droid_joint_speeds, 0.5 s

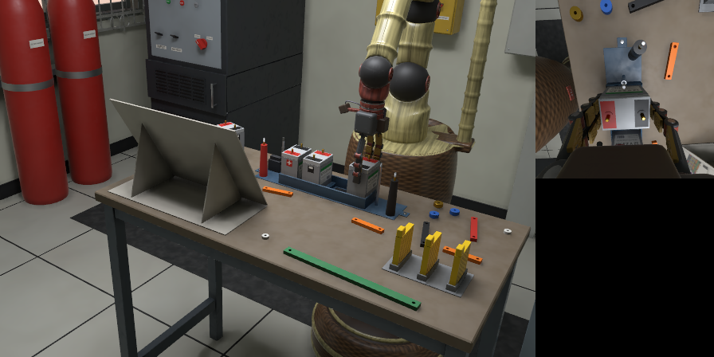R joints -1 -10 34 116 -1 38 -82, 439 3 92, 1 -1 -100, 99 -11 1, 78. Torso joints 186. Base. Camera 1799 413 713, -80 -42 -42, -47 88 2

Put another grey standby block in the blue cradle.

[0.00, 0.03, 0.03, 0.00, 0.00, -0.06, 0.00, 0.51, 0.000, 0.000, 0.000, 0.000]
